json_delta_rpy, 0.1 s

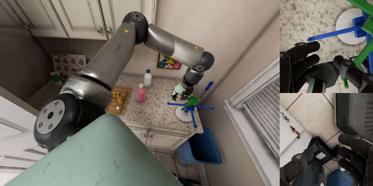R 60 -327 558, -1 0 -100, 0 100 0, 40, tips 0 -30 145, 23 28 146, 0 28 146, -23 28 146. L 580 148 1172, 19 10 -98, 32 -95 -3, 22, tips 0 21 145, 23 -19 147, 0 -19 147, -23 -19 147. Base. Head 45 48. Camera 111 54 1663, 47 47 -74, 70 -71 0

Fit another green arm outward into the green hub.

{"right": {"position": {"x": -0.1, "y": 0.4, "z": 0.2}}, "left": {"position": {"x": -11.2, "y": 15.5, "z": -9.8}, "rotation": {"roll": -1.2, "pitch": -3.1, "yaw": 5.7}}}
